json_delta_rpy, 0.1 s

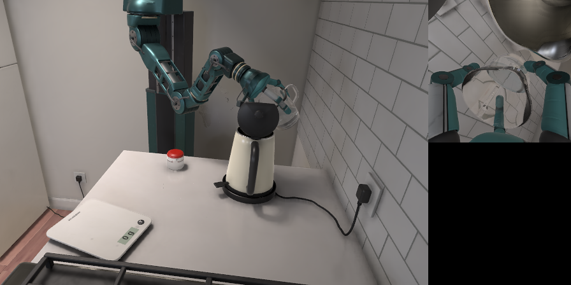R 242 627 270, -33 69 -64, -79 -58 -22, 90, tips 0 -50 153, 49 28 152, -46 27 152. Camera 1163 797 575, -83 -35 -43, -41 91 5

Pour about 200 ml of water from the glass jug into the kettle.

{"arm": {"position": {"x": 0.0, "y": 0.4, "z": -0.8}, "rotation": {"roll": 0.5, "pitch": 0.3, "yaw": 0.5}, "grip": 0.51}}
